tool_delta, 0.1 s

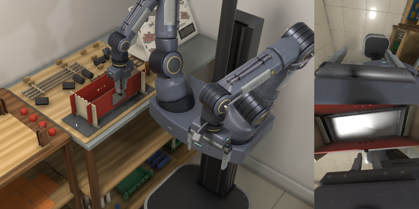R -134 1036 1334, -1 100 0, 65 0 76, 26. L 168 902 833, 0 100 0, -77 0 64, 110. Base. Camera 1178, 1 64 76, 100 -2 0

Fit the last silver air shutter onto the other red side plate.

R507507469500500500500 L500500500500500500500
